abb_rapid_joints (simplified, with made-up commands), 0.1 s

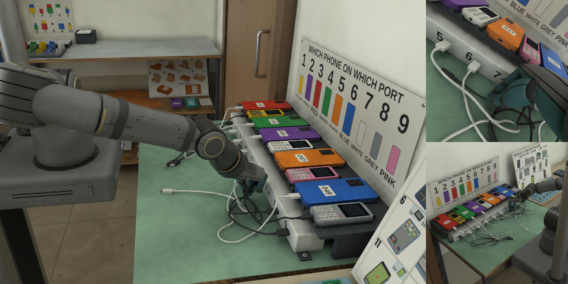R joints 90 70 72 114 104 -27 -158, 482 -135 23, 1 26 -97, 100 -1 0, 0, tips 13 36 105, 15 43 106, 6 37 54. Torso joints 564. Base. Camera 297 -776 502, 14 88 -46, 99 -15 1
MoveAbsJ [90.4,69.5,72.4,113.6,104.3,-26.9,-157.8], v10, fine, tool0;
g_MoveTo 0.0;
Set_thumb [12.8,35.5,105.2];
Set_index [15.3,43.0,105.6];
Set_middle [5.7,36.7,54.3];
Set_torso [564.4];
Set_base [0.0,0.0,0.0];

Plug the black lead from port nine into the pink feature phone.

MoveAbsJ [90.5,69.5,72.7,113.6,104.5,-27.1,-158.0], v20, fine, tool0;
Set_thumb [13.6,45.7,101.7];
Set_index [16.0,33.4,102.5];
Set_middle [5.7,37.7,52.9];
Set_base [0.1,0.1,0.0];
